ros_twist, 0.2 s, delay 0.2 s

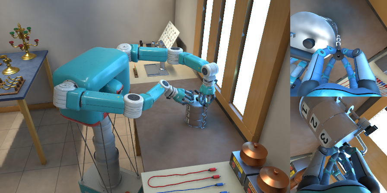R 504 238 957, 68 50 -53, 41 34 85, 7, tips 0 -10 123, 10 0 123, 0 10 123, -10 0 124. L 591 230 967, 0 0 -100, 87 48 0, 22, tips 0 17 124, 18 0 124, 0 -18 124, -18 0 124. Base. Camera 798 -953 1761, -38 75 -54, 90 43 -3

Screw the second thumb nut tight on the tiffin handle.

right_twist: {linear: {x: 0.000, y: 0.000, z: 0.000}, angular: {x: 0.00, y: 0.00, z: 0.00}}
right_gripper: {position: 0.022}
right_thumb: {thumb_x: 0.000, thumb_y: 0.000, thumb_z: 0.000}
right_index: {index_x: 0.000, index_y: 0.000, index_z: 0.000}
right_middle: {middle_x: 0.000, middle_y: 0.000, middle_z: 0.000}
right_ring: {ring_x: 0.000, ring_y: 0.000, ring_z: 0.000}
left_twist: {linear: {x: 0.000, y: -0.002, z: -0.008}, angular: {x: 0.00, y: 0.00, z: -1.32}}
left_gripper: {position: 0.003}
left_thumb: {thumb_x: 0.000, thumb_y: -0.022, thumb_z: -0.020}
left_index: {index_x: -0.026, index_y: 0.000, index_z: -0.032}
left_middle: {middle_x: 0.000, middle_y: 0.025, middle_z: -0.033}
left_ring: {ring_x: 0.026, ring_y: 0.000, ring_z: -0.032}
cmd_vel: {linear: {x: 0.000, y: 0.000}, angular: {z: 0.00}}
